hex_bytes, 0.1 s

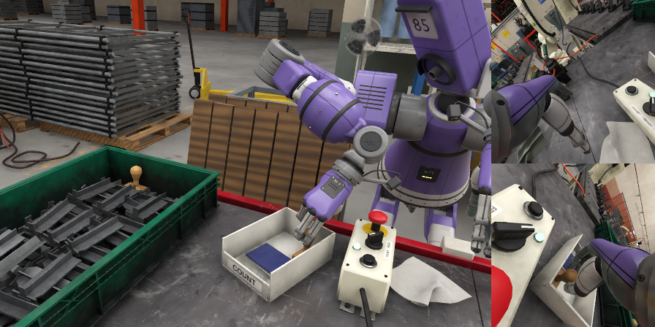R 153 434 639, -28 93 24, -64 0 -77, 26, tips 15 26 125, 25 67 125, 7 66 125, -10 44 55. L 392 314 496, 0 100 0, 41 0 91, 96, tips 15 12 123, 21 -106 124, 4 -106 125, -13 -107 122. Camera 504, 2 40 92, 100 -4 0

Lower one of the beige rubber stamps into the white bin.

7FC8007EE800800800B568027EF80280081A802800800800800800800800800800800800800000800800800800800800800800800800800800
